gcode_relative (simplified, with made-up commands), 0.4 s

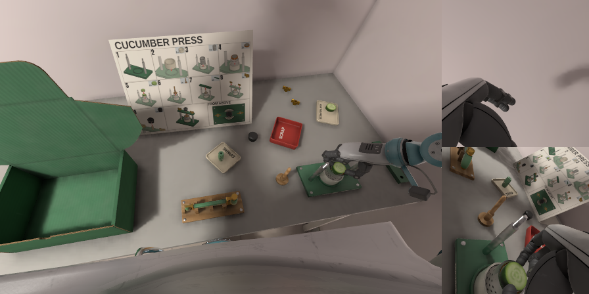R 312 -371 64, 0 -1 -100, 68 74 0, 18, tips 17 23 106, 17 69 107, 6 44 66. L 580 61 601, 42 -11 -90, -87 22 -44, 96, tips 15 12 123, 21 -106 124, 4 -106 125. Base. Camera 125 -8 561, 52 -6 -85, -12 -99 0

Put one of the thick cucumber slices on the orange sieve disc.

T1 G91 G1 X0.0 Y0.0 Z0.0 A0.0 B0.0 C0.0 S19.7
T1 M100 (thumb) 0.3 -2.8 1.1
T1 M100 (index) -0.1 4.5 1.1
